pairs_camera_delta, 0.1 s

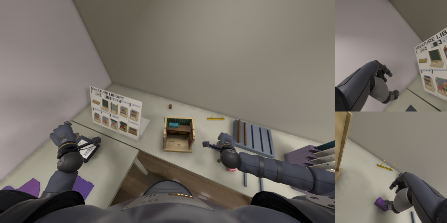R 301 183 665, 8 43 90, 46 -82 36, 20, tips 15 22 125, 15 71 126, 6 44 74, -10 40 66, -22 39 59. L -477 91 566, -45 1 89, 45 86 22, 28, tips 14 -18 124, 15 -76 126, 6 -44 74, -10 -40 66, -21 -39 60. Base. Head 0 52. Camera 723, 0 -61 -79

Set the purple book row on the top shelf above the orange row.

R: position x=+9 y=+14 z=+6 rotation rx=-0.5 ry=+4.0 rz=+3.0 grip=-1 thumb thumb_x=+0 thumb_y=+0 thumb_z=+0 index index_x=+0 index_y=+0 index_z=+0 middle middle_x=+0 middle_y=+0 middle_z=+0 ring ring_x=+0 ring_y=+0 ring_z=+0 little little_x=+0 little_y=+0 little_z=+0 | L: position x=+0 y=+0 z=+0 grip=-1 thumb thumb_x=+0 thumb_y=+0 thumb_z=+0 index index_x=+0 index_y=+0 index_z=+0 middle middle_x=+0 middle_y=+0 middle_z=+0 ring ring_x=+0 ring_y=+0 ring_z=+0 little little_x=+0 little_y=+0 little_z=+0 | base forward=+0 left=+0 turn_left=+0.0
